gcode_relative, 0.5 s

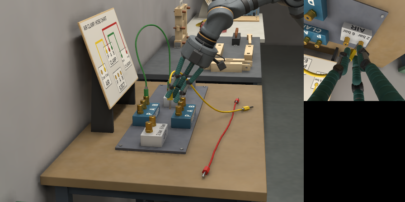R 629 298 168, 49 -1 -87, -75 51 -42, 19. Base. Camera 393 1828 620, 19 -94 -29, -98 -19 -2

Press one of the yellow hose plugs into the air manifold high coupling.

G91 G1 X58.0 Y-21.2 Z-20.5 A-14.0 B-2.6 C6.7 S0.0
